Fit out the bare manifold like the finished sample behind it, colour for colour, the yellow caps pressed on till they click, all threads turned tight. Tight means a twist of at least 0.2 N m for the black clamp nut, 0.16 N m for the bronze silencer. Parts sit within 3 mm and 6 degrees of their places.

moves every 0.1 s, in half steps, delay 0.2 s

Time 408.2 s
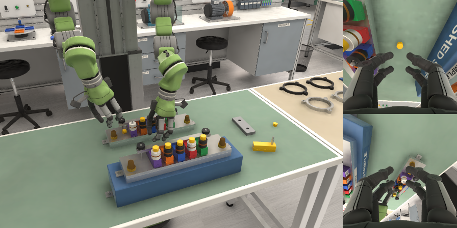C532 R451629454518597519427500569026t518479647i518521646m482521647r482479647e411585512 L491654466477597490543501410028t518522646i518478647m482478646r482522647e498600548

R487494485498508502500 L500502504
hold
hold
hold
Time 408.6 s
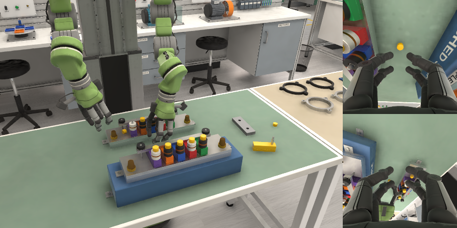C532 R446628448518597517433500574026t518479647i518521646m482521647r482479647e411584509 L491656466477597489543500410028t518522646i518478647m482478646r482522647e497601549

hold
hold
hold
R500498504
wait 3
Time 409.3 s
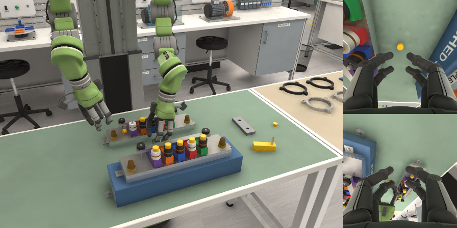C532 R447628448518597517433500574026t518479647i518521646m482521647r482479647e411584509 L491656466477597489543500410028t518522646i518478647m482478646r482522647e497601549

L500510502
L500522500500500498500
L500532500
L498538502
L498532504
